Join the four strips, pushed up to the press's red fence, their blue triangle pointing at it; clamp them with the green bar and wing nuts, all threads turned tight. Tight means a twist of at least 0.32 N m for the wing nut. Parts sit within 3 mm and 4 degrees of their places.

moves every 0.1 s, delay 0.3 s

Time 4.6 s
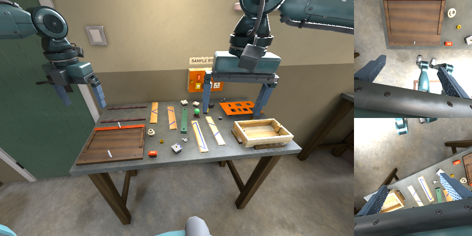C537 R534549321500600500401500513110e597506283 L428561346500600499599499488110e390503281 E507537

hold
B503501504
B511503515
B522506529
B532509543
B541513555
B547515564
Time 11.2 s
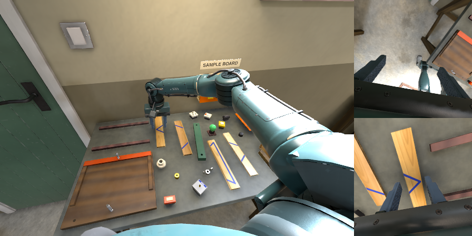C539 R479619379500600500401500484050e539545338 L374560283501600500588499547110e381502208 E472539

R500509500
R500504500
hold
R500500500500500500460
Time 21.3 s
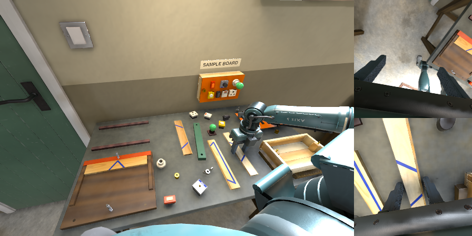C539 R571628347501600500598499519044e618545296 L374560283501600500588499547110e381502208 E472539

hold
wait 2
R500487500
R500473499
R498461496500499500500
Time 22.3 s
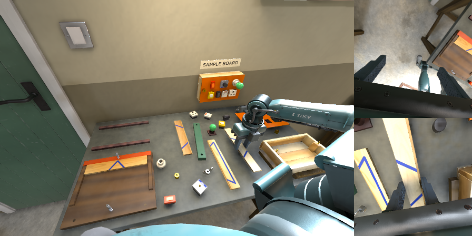C539 R571620346500600500598500520034e620546292 L374560283501600500588499547110e381502208 E472539

R459499467499480500500
R451500476500480500500
R448501482500480500500
R446501486499481500500
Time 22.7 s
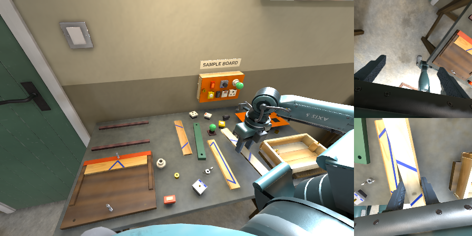C539 R564608334500600500594500535034e621547287 L374560283501600500588499547110e381502208 E472539

R446500489499481501500e457482554
R446499492500482501500
R446499494500482501500
R445501494500482500500
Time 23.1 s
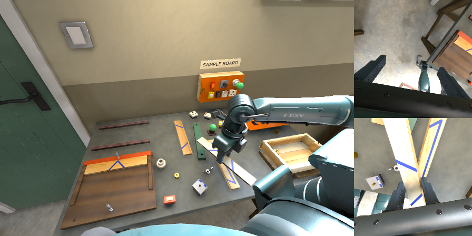C539 R540608324501600500577499564034e611542306 L374560283501600500588500547110e381502208 E472539

R444500496500483500500
R445500496500483501500e438492526
R445500496500482501500
R445499496500482501500
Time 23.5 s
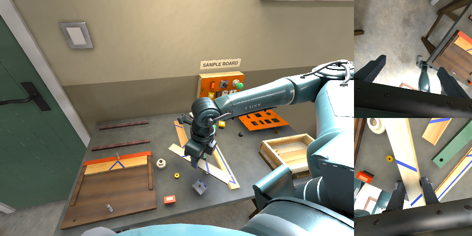C539 R516608321501600500556499583034e588535327 L374560283501600500588500547110e381502208 E472539

R445499496500483501500
R446500496500483500500
R446500496500483500500
R445501496500482501500e446503496
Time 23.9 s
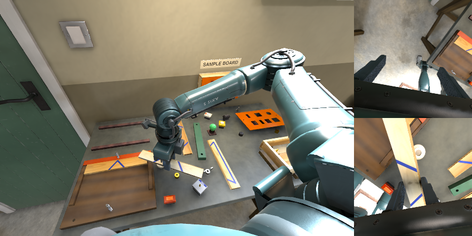C539 R495607320501600500536499593034e562532337 L374559283501600500588500547110e381502208 E472539

R445502496500482501500e447503492
R446505497501483501500
R450509497501484501500
R462515498500488501500
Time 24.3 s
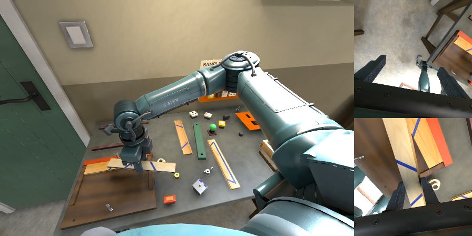C539 R468608318501600500507500600034e537534337 L374560283501600500588500547110e381502208 E472539

R477519499500493501500
R490514501
R498505501500499500500
hold
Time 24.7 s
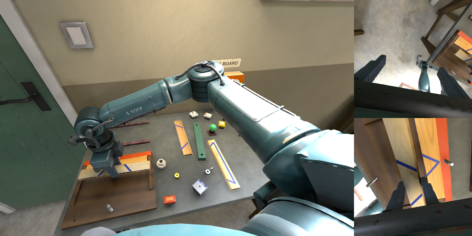C539 R447612316501600500484500599034e518539332 L374560283501600500588499547110e381502208 E472539

hold
hold
hold
R501509501
